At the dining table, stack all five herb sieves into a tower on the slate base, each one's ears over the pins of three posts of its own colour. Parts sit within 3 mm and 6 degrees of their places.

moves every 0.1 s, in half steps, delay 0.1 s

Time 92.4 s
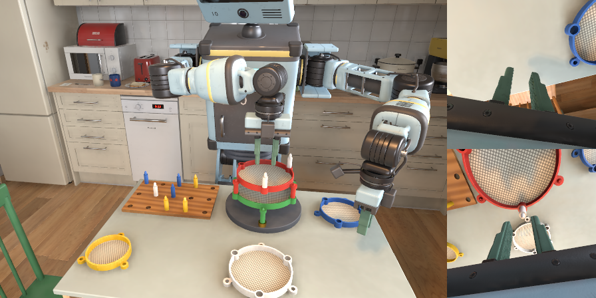C524 R528583427500600500599499486030e461540464 L587621398500600500561500579026e633551458

R462414513
R446438522e446456511
R428482529e422470514
R418524533e408500517
R415548534
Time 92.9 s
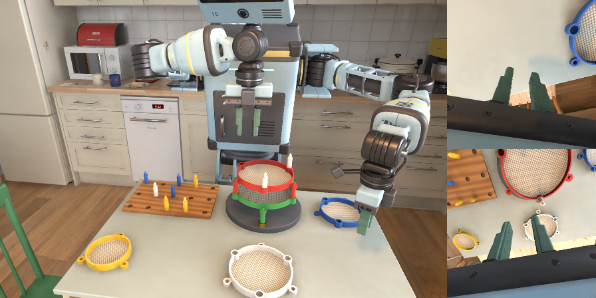C524 R513573433500600499599499486030e445532468 L587621398500600500561500579026e633551458

R415556534
R415558534
R416556533
R416556533
R415558534
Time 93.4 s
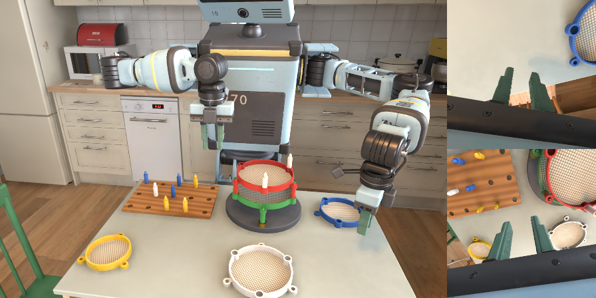C524 R490588443500600499599500486030e420541477 L587621398500600500562500579026e633551458

R415556534
R415556534
R417556535e431522560
R417556535e435528565
R416556533e438534572
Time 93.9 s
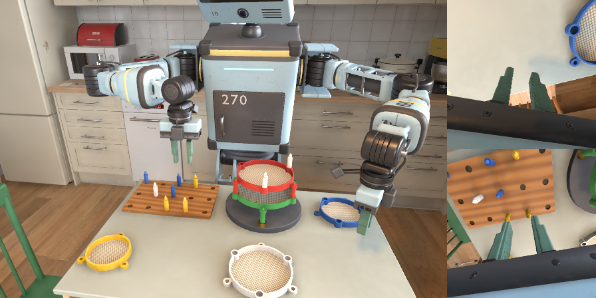C524 R467604453500600500599500486030e401549493 L587621398500600500561499579026e633551458

R416556532
R418558533501498502500
R424562530
R446554522
R470544512
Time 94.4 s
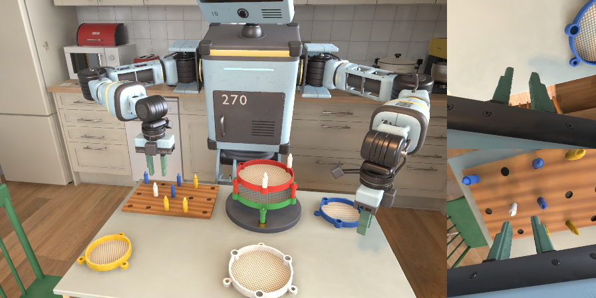C524 R447619461500600500599500487030e389556512 L587621398500600500561500579026e633551458

R487526505
hold
hold
hold
R502514499
R502528499500502500500
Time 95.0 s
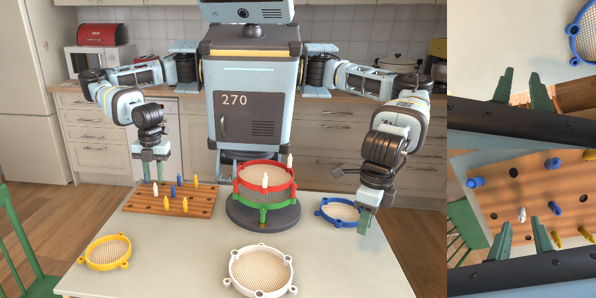C524 R445623462500600500599500487030e389557513 L587621398500600500561500579026e633551458

R503540501
R501542502
R500538500
R500528500
R500514500
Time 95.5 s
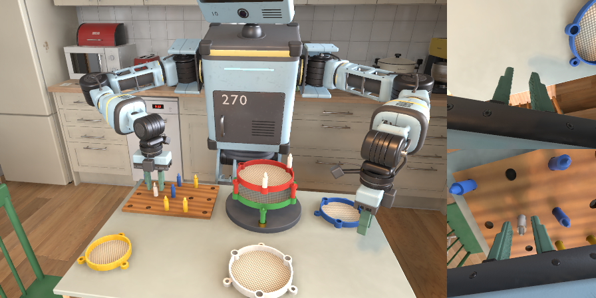C524 R445633462500600500599500486030e390561512 L587621398500600500561500579026e633551458

hold
hold
R500500500500500500470
hold
hold
hold
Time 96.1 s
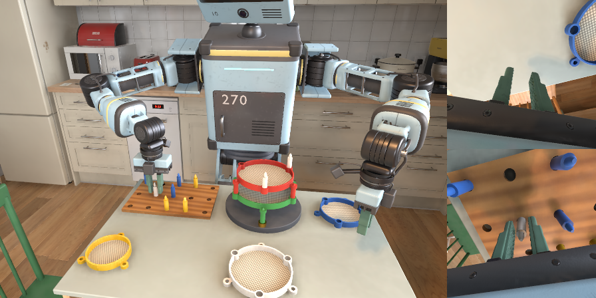C524 R445634462500600500599500486013e390562512 L587621398500600500561500579026e633551458

hold
hold
R500478500
R504454500
R519430499e500470489
R538420498e507468475
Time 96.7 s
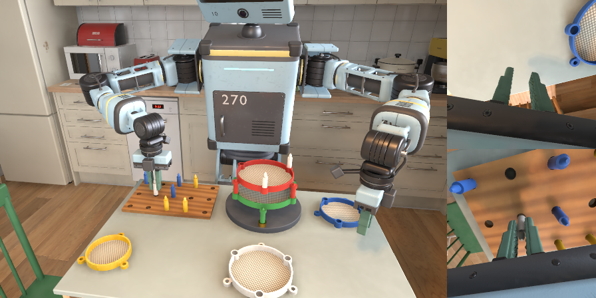C524 R446628462500600500599500486012e390558512 L587621398500600500562500579026e633551458

R562424499e523476454
R579438499502500499500e533482442
R590454499e543488431
R596462498499500498500e553490427
R599468499
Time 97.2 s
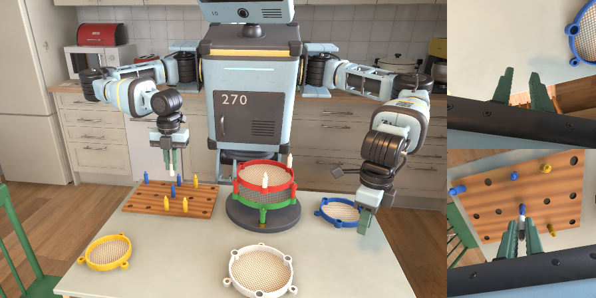C524 R465610461500600500599500486012e399553495 L587621398500600500562500579026e633551458

R599468499
R596468498
R599468499
R599468499
R599470499e585478449
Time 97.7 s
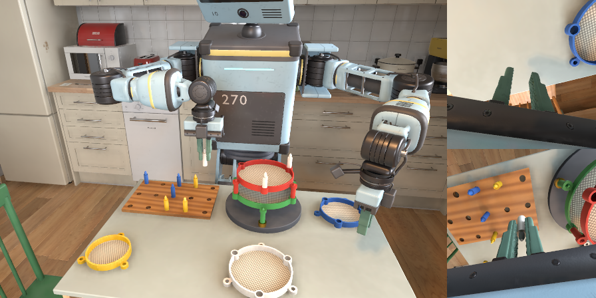C524 R492601460500600500599500486012e420550477 L587621398500600500562500579026e633551458

R596472498e587478454
R590478499e584484462
R566496499
R540508499
R515512500
